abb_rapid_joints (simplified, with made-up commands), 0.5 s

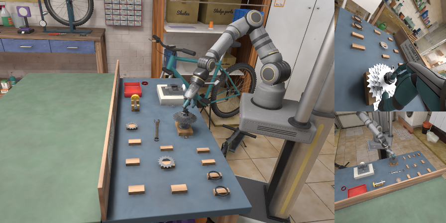R joints 41 39 72 123 -42 18 -10, 407 221 897, 1 -2 -100, 45 89 -1, 21, tips 13 14 91, 15 59 89, 6 36 57. Torso joints 532. Base. Camera 278 1112 1377, 22 -85 -48, -96 -28 6
MoveAbsJ [41.4,39.2,72.0,123.1,-41.5,17.9,-9.9], v10, fine, tool0;
g_MoveTo 21.1;
Set_thumb [12.8,14.1,91.4];
Set_index [14.7,59.4,89.3];
Set_middle [5.6,36.2,57.0];
Set_torso [532.3];
Set_base [0.0,0.0,0.0];

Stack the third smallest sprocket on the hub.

MoveAbsJ [40.8,39.2,71.6,122.7,-41.6,17.9,-9.7], v10, fine, tool0;
g_MoveTo 37.0;
Set_thumb [12.0,10.5,91.1];
Set_index [9.9,83.0,90.3];
Set_middle [5.6,36.8,61.3];
Set_base [0.0,0.1,0.0];
